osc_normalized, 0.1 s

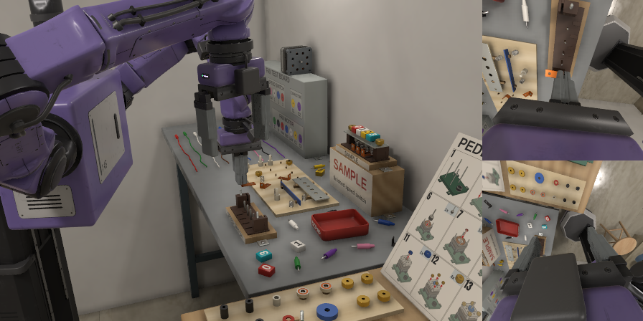R 410 -246 313, 1 0 -100, -76 -65 0, 94. L 400 96 105, 0 1 -100, -96 -27 0, 1. Base. Camera 441 -968 545, -3 94 -35, 100 1 -6

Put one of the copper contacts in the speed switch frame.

[0.000, 0.000, 0.000, 0.000, 0.000, 0.000, -1.00, -0.011, -0.030, -0.049, -0.001, 0.000, 0.007, 1.00, 0.000, 0.000, 0.000]
